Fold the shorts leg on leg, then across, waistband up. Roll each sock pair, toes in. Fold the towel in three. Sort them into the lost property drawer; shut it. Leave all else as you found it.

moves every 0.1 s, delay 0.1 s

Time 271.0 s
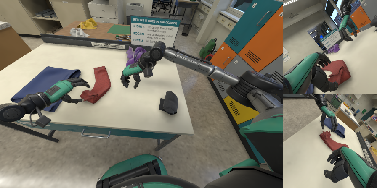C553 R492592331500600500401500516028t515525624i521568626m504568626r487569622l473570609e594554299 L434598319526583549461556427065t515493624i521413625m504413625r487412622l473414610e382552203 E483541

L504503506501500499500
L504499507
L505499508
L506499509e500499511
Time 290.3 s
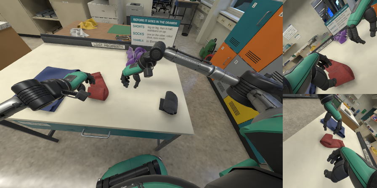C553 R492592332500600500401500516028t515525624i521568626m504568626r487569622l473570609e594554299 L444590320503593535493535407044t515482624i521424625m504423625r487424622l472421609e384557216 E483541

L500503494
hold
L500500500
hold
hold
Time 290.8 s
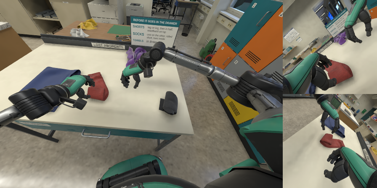C553 R492593332500600500401500516028t515525624i521568626m504568626r487569622l473570609e594554299 L444591319503593538492538408044t515482624i521424625m504423625r487424622l472421609e384557214 E483541

L501501499501500499500
L501504498503500499500
L501508497505500499500
L501510497507500499500
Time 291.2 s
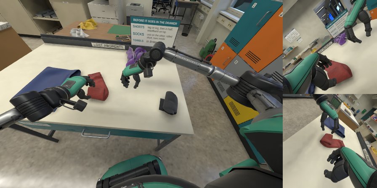C553 R492593332500600500401500516028t515525624i521568626m504568626r487569622l473570609e594554299 L444593319504591541492541409044t515482624i521424625m504423625r487423622l472421609e384558212 E483541

L501512497508500499500
L502513498509500499500
L502513498510500499500
L502513498510500499500
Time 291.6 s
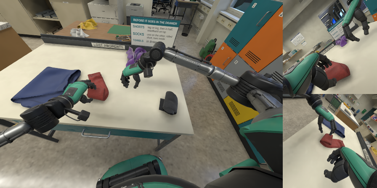C553 R492593332500600500401500516028t515525624i521568626m504568626r487569622l473570609e594554299 L445597318505586551492551414044t515482624i521424625m504423625r487423622l472421609e385561209 E483541

L501513499509500499500
L501513501507500499500
L501511503506500499500
L501509504504500499500
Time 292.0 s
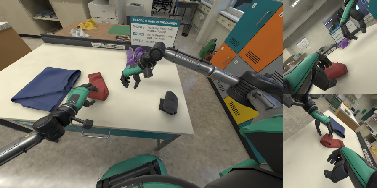C553 R492593332500600500401500516028t515525624i521568626m504568626r487569622l473570609e594554299 L446602319506579560493561421044t515482624i521424625m504423625r487423622l472421609e387566205 E483541

L500507504503500500500
L500504504502500500500
hold
hold
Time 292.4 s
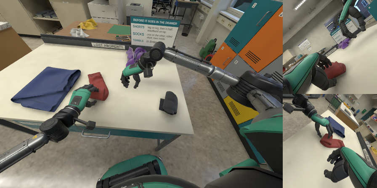C553 R492593332500600500401500516028t515525624i521568626m504568626r487569622l473570609e594554299 L446605321506577564493564423044t515482624i521424625m504423625r487423622l472421609e389570205 E483541

L500500500
hold
Lt500497500i500503500m500502500r500503500l500503500
L500501500t500495500i500505500m500504500r500505500l500505500
L500502501i500505500m500504500r500505500l500506500
L501501502t500496500i500505500m500504500r500505500l500505500
L501501502t500497500i500505500m500504500r500505500l500505500
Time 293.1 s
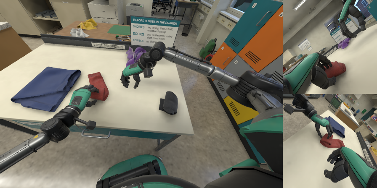C553 R492593332500600500401500516028t515525624i521568626m504568626r487569622l473570609e594554299 L446605321506577564493564423034t515477624i521429626m504428625r487429622l472428609e390571205 E483541

L501501501501500500500t500497500i500506500m500504500r500505500l500505500
L500501501t500497500i500506500m500504500r500505500l500505500
L500501501t500496500i500506500m500504500r500505500l500505500
L500501501i500506500m500504500r500505500l500505500e499499503
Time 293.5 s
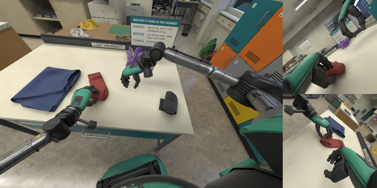C553 R492593332500600500401500516028t515525624i521568626m504568626r487569622l473570609e594554299 L446606322506576564493564424024t515474624i521437626m504433625r487436622l472434609e390572205 E483541

L500502501t500496500i500506500m500504500r500505500l501505500
L500502502t500496500i500506499m500504500r500505500l501505500
Lt500496500i500507499m500504500r500505500l500505500
L500501501t500496500i500506500m500504500r500505500l500505500
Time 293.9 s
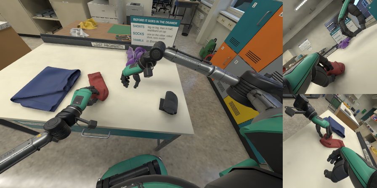C553 R492592331500600500401500516028t515525624i521568626m504568626r487569622l473570609e594554299 L446606322506576564493565424014t515470624i521443625m504438625r487442622l473441609e390571206 E483541

L500502501500499500500t500495500i500505500m500504500r500506500l500505500
L500502502t500494500i500507499m500504500r500506500l500505500
L501502502t500494500i500508498m500505500r500506499l500505500
L500502502t500497499i500507498m500505500r500507499l500505500
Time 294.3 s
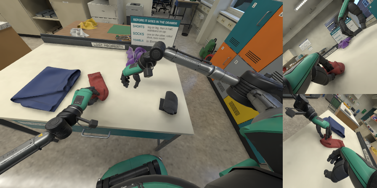C553 R492592332500600500401500516028t515525624i521568626m504568626r487569622l473570609e594554300 L446607323505576564494565424008t515467625i522446627m504442625r487447622l472446609e390572206 E483541

L500503501t500498499i499503499m500505500l500504500
Lm500506500
Lm500506499
Lm500507499
Lt500490498i500507498m500504498
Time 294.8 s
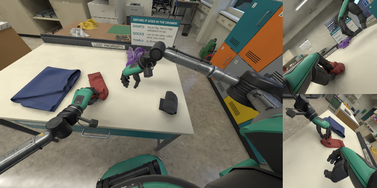C553 R492592332500600500401500516028t515525624i521568626m504568626r487569622l473570609e594554300 L446607323505576565494565424006t515468625i521447626m503447627r487452622l472451609e390572207 E483541

Lt502476491i499515494m501508495
Lt504463483i498522490m501512493
Lt504460480i497524489m501513493
hold
Li497525488
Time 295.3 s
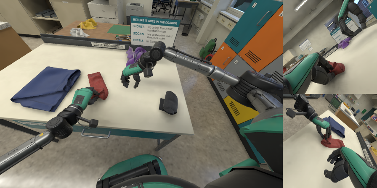C553 R492592331500600500401500516028t515525624i521568626m504568626r487569622l473570609e594554300 L446607323505576565494565424002t516464624i521447626m501448626r487452622l472451609e391572207 E483541

Lt504461480i497525488m504513494
hold
Lt504461480m501514493
hold
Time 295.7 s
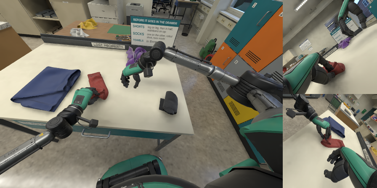C553 R492592331500600500401500516028t515525624i521568626m504568626r487569622l473570609e594554300 L446607323505576565494565424002t517464625i522447626m509448626r487452622l472451609e391572207 E483541

L501500500498500500500
L501498500495500500500
L501495499493499500500
L501493498491498501500
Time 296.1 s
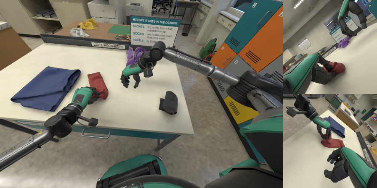C553 R492592331500600500401500516028t515525624i521568626m504568626r487569622l473570609e594554299 L446606323505579562494562422002t517464625i522447626m509448626r487452622l472451609e390571207 E483541

L501491497489498501500
L501491496488498501500
L501491494488497501500
L502493493489497500500
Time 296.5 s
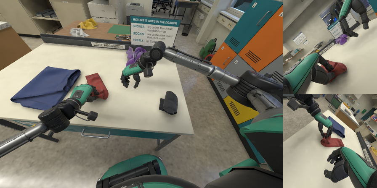C553 R492592331500600500401500516028t515525624i521568626m504568626r487569622l473570609e594554299 L446603321503587549496549413002t517464625i522447626m509448626r487453622l472451609e388567211 E483541

L503493491489497500500
L504494490489497500500
L504495488490497501500
L504496487490497501500
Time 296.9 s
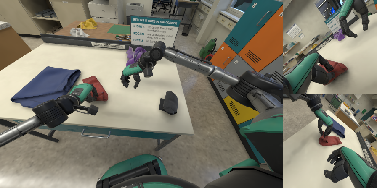C553 R492592331500600500401500516028t515525624i521568626m504568626r487569622l473570609e594554299 L448601316501594534501534406002t517464625i522447626m509448626r487453622l472451609e387564216 E483541

L504496487490497501500
L504497488492497500500
L504498490494498500500
L503499492495498500500
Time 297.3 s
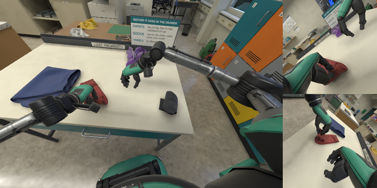C553 R492592331500600500401500516028t515525624i521568626m504568626r487569622l473570609e594554299 L449600311499597523504523403002t517464625i522448626m509448626r487453622l472451609e387564218 E483541

hold
hold
hold
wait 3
L500498500498499500500
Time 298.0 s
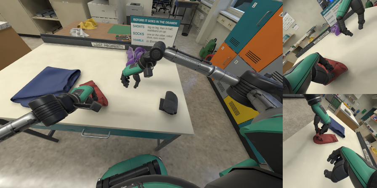C553 R492592331500600500401500516028t515525624i521568626m504568626r487569622l473570609e594554299 L450600310499598520505520402002t517464625i522448626m509448626r487453622l472451609e387564219 E483541

L500495501496498500500
L499492504495496499500e502496513
L499491505493495499500
L498490506491494499500
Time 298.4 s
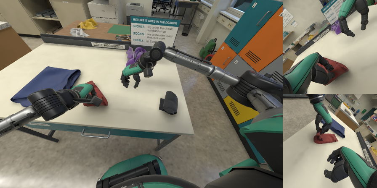C553 R492592331500600500401500516028t515525624i521568626m504568626r487569622l473570609e594554299 L450598310499599515509515402001t517464625i522448626m509448626r487453622l472451609e388563221 E483541

L498489507490493499500
L498490508489492499500
L497492508489492499500
L497494508490492499500
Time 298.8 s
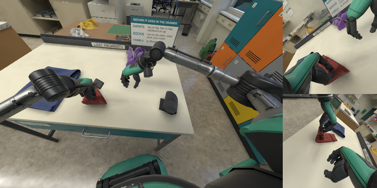C553 R492592331500600500401500516028t515525624i521568626m504568626r487569622l473570609e594554299 L448594313501600498521498402001t517464625i522448626m509448626r487453622l472451609e391563232 E483541

L496495508490491498500
L496496508491491497500
L495497509491491497500
L495499509491491498500
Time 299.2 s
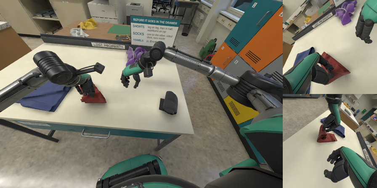C553 R492592331500600500401500516028t515525624i521568626m504568626r487569622l473570609e594554299 L447592316506599485533484407001t516465625i522448626m509448626r487453622l472451609e395562239 E483541

L495498510491491497500
L494499509491491497500
L494499509491491497500
L493501510492491497500
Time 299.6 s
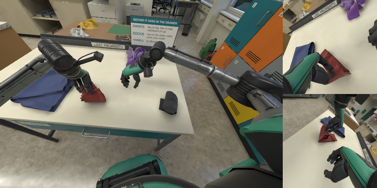C553 R492592331500600500401500516028t515525624i521568626m504568626r487569622l473570609e594554299 L445592319514596474543471415002t516465625i522448626m509448626r487453622l472451609e399562245 E483541

L493502510493490496500
L492504510493490495500
L492504510493490495500
L491506510493490496500
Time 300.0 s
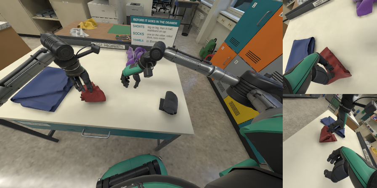C553 R492592331500600500401500516028t515525624i521568626m504568626r487569622l473570609e594554299 L442593323524591467552459425001t516465625i522448626m509448626r487453622l472451609e402562249 E483541

L492507510493490496500
L492507510493490495500
L492507509494490495500
L492509509495490495500
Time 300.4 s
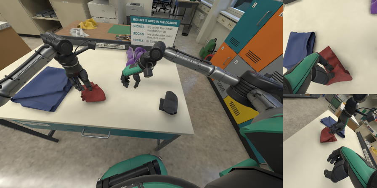C553 R492592331500600500401500516028t515525624i521568626m504568626r487569622l473570609e594554299 L439596327535586462558449436002t516465625i522448626m509448626r487453622l472451609e404562252 E483541

L492511508496490496500
L493512507496491496500
L494511506496492496500
L496508505497494497500
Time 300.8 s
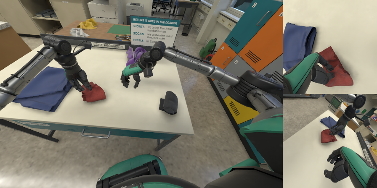C553 R492592331500600500401500516028t515525624i521568626m504568626r487569622l473570609e594554299 L436600330545581462562441448002t515465625i522448626m509448626r487453622l472451609e407562254 E483541

L497506503499496498500
hold
L499501500500499500500
hold
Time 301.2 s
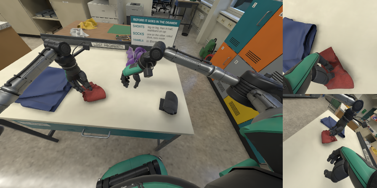C553 R492592331500600500401500516028t515525624i521568626m504568626r487569622l473570609e594554299 L435602331549579463563439452002t515465625i522448626m509448626r487453622l472451609e408563254 E483541

hold
Lt505462481
Lt503471487i498516493m496508495r500496500l500496500
Lt501490496i499500498m496498498r500489501l499489501
Lt500504499i498492499m497489499r500488500l500482501
Lt500507500i496487499m498489499r500487500l500487500
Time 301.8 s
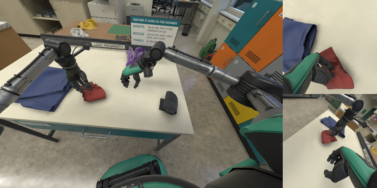C553 R492592331500600500401500516028t515525624i521568626m504568626r487569622l473570609e594554299 L435602331549579463563439452003t515464624i524446626m505445626r487446622l471443610e408563255 E483541

Lt500508500i497488499m499490499l502495499
Li499493500m499496500l501498499
Lt500501500i500499500m500500501
Lt500497500i500499500m500499500r501501500l500501500
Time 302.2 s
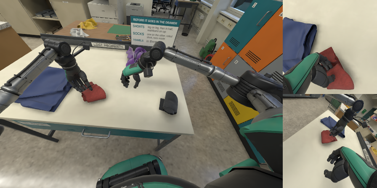C553 R492592331500600500401500516028t515525624i521568626m504568626r487569622l473570609e594554299 L435602331549579463563439452022t515472624i521434625m504435625r487436622l473433609e408563255 E483541

Lt501490498i500502499m500501499r501502500l500503500
Lt502483496i500506499m500503499
Lt502483494i500508498m500504499
Lt501488496r500501500
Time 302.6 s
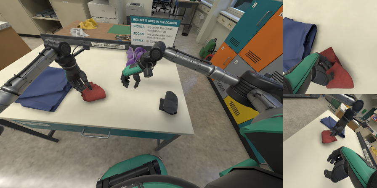C553 R492592331500600500401500516028t515525624i521568626m504568626r487569622l473570609e594554299 L435602331549579463563439452004t516457621i521439624m504437624r488437622l473436609e408563255 E483541

Lt500497499i500503499r500502500l500502500
Lt499501501i500501500
Lt499504502i500500501m500500501r500502500
Lt499505502i500499501
Lr500502500l500501500
Lt500503501l500502500
Lt500503501
Lt500503501i500499500l500501500
L497499502500500501500t500508501i500494500m500495500r499493501l499493501
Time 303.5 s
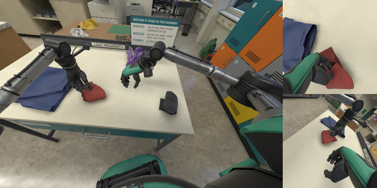C553 R492592331500600500401500516028t515525624i521568626m504568626r487569622l473570609e594554299 L435602331549579463563439452011t515463623i521438625m504437625r488441622l473440609e408563255 E483541

L494498505501500502500t500517501i500487500m500488500r499484500l499485501
L491497508502500503500t500520500i500485500m500485500r500481500l500486501
L490495508504500505500m500489500l500486499
L491490507507500508500t500507500l501491499
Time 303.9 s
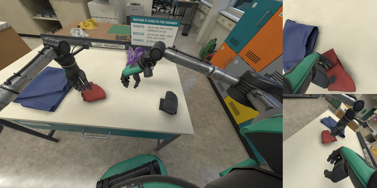C553 R492592331500600500401500516028t515525624i521568626m504568626r487569622l473570609e594554299 L433602333547581464564441452038t515479624i521426625m504426625r487427622l472427610e408562255 E483541

L493485505509500510500e492492497
L495481504510500512500e491491496
L498480501510500513500
L502482498510500513500
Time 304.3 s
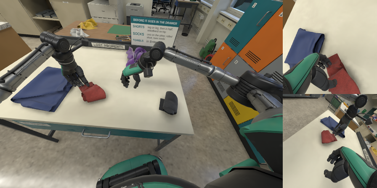C553 R492593332500600500401500516028t515525624i521568626m504568626r487569622l473570609e594554299 L429596336533591475573459445050t515486624i521421625m504421625r488421622l473418609e405558254 E483541

L506483495510500512500
L510485492510500512500
L512487490509500512500
L514491489509501512500
